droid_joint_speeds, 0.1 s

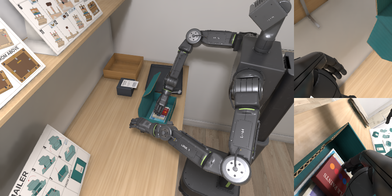R joints 89 4 -141 84 64 1 12, 464 69 843, 20 5 -98, -7 100 4, 72, tips 11 -4 104, 17 80 107, 3 81 105, -10 81 102, -23 80 90. L joints -22 63 2 117 18 -20 43, 492 352 981, 52 -9 -85, -84 14 -53, 42, tips 13 -12 104, 18 -67 106, 4 -67 105, -11 -67 102, -23 -69 92. Torso joints 808. Base. Camera 212 898 1763, 28 -67 -69, -92 -40 1

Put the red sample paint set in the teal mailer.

[0.10, 0.10, 0.11, 0.19, -0.01, -0.12, -0.01, 0.12, 0.000, 0.000, 0.000, 0.000, 0.000, 0.000, 0.000, 0.000, 0.000, 0.000, 0.000, 0.000, 0.000, 0.000, 0.000, -0.01, 0.00, 0.01, 0.01, 0.00, 0.00, 0.00, 0.47, 0.000, 0.000, 0.000, 0.000, 0.000, 0.000, 0.000, 0.000, 0.000, 0.000, 0.000, 0.000, 0.000, 0.000, 0.000, 0.000, 0.000, 0.000, 0.00]
